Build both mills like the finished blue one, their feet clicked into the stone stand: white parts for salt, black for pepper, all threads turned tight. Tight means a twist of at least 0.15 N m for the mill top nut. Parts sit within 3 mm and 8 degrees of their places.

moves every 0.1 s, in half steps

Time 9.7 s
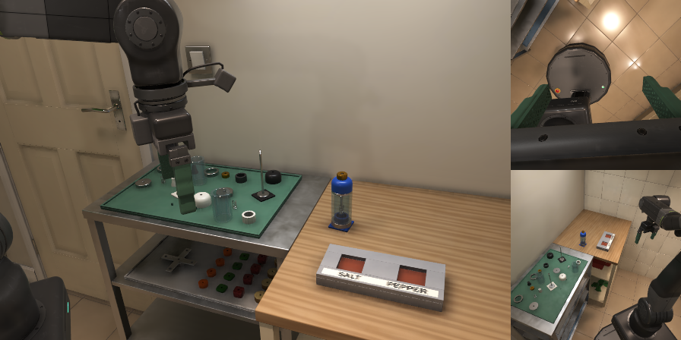C525 R465573387500600500538500407110e377489397

hold
R498500510
R494504524500502500492
R489508548
R484514574500504500485
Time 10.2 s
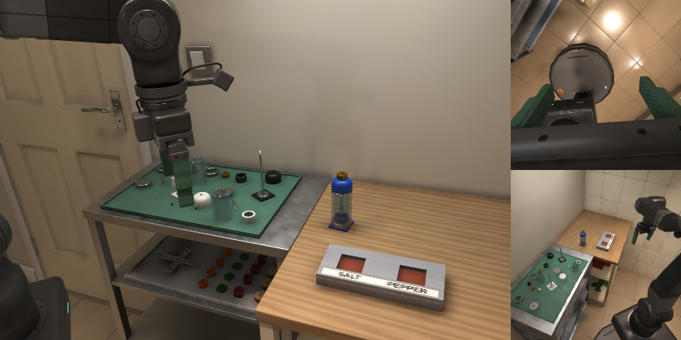C525 R464574394500600500537500407095e376489397

R481518592500506500500
R478520602500506500494
R479520605500506500500
R479520605503506499493
R477520604503506499500
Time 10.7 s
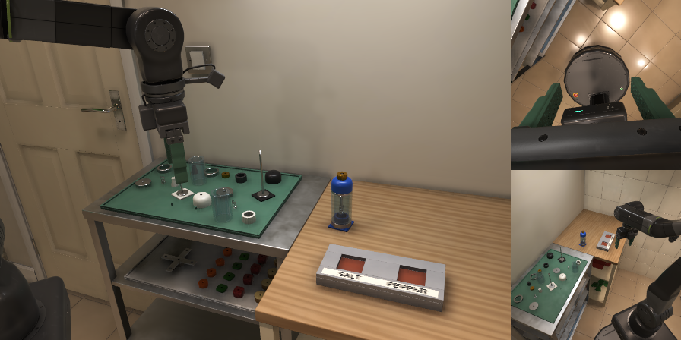C525 R458580422500600499531499405082e375489399

R477520606502506501494
R478520607502506501500
R481520606502506501493
R479520605502506501500
R479520605502506501493
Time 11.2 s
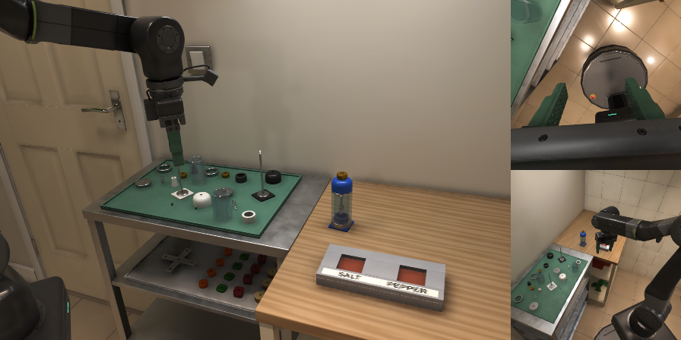C525 R453585451500600499525499403062e380489406

R479520605503506499500
R479520605503506499494
R479520605502504501500
R479520605502504501493
R479520605502506501500
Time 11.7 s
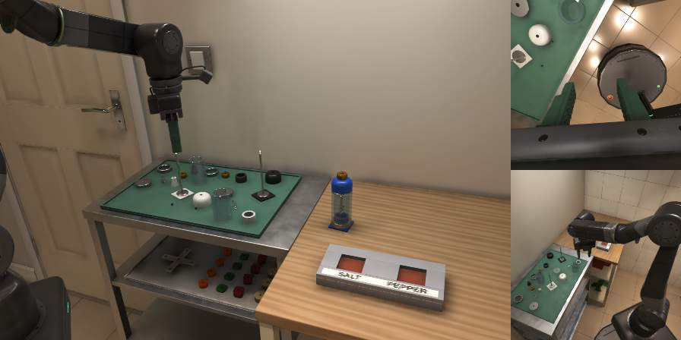C525 R447591480500600499521499402049e386493420

R479518605502506501494
R479520605501506498500
R479520605501506498493
R480520603502506501500
R480520603502506501494
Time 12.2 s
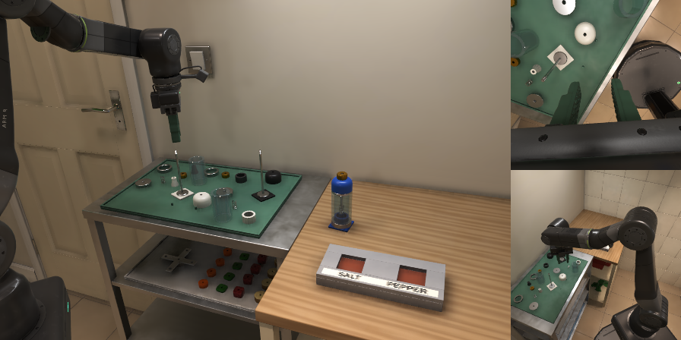C525 R442596507500600499515499401036e391500440

R480518598502506501500
R482516595502506501500
R484514574
R489510548503502499500
R494502524503502499500
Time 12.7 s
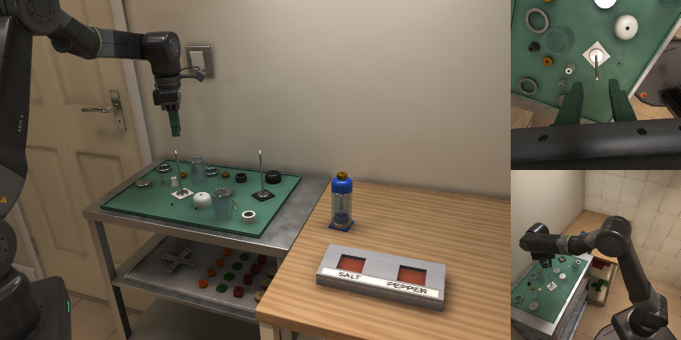C525 R437601530500600500511500401030e392509456

R498498505500502500497
R500498500500500500497
hold
hold
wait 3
R498498495
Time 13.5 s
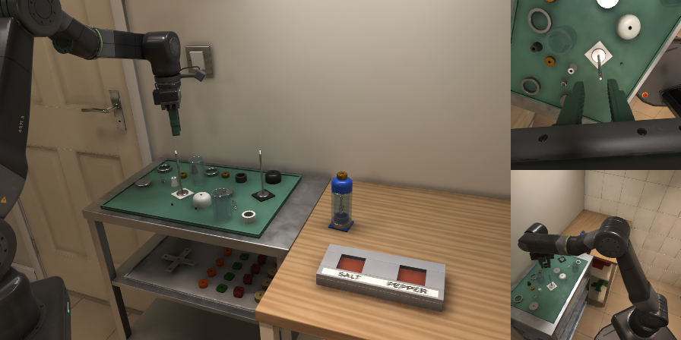C525 R437601531500600500511500401027e392509457

R499496493
R498496495
hold
hold
R499500497
R497506497
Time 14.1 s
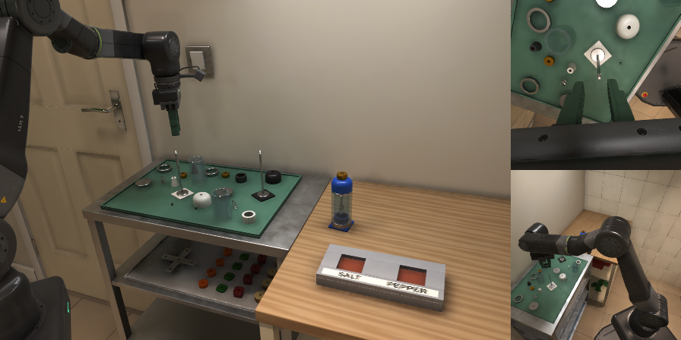C525 R437601530500600500511500401027e392509456

R496514494
R491530491
R489546491
R490558493
R494562495
